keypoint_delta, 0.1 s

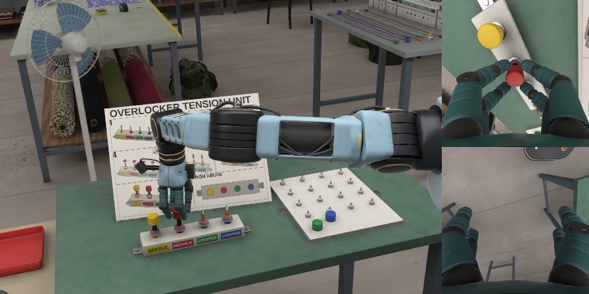R 829 490 1140, 0 100 0, -100 0 3, 112, tips 19 -66 131, 19 66 131, -19 66 131, -19 -66 131. L -139 676 1101, 0 100 0, 22 0 98, 13, tips 19 15 131, 19 -15 131, -19 -14 131, -19 15 131. Base. Camera 770, -2 42 91, 100 5 0

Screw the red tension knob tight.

R500500500500500500500500500 L500500500478500503522500498t500500500i500500500m500500500r500500500 B500500500
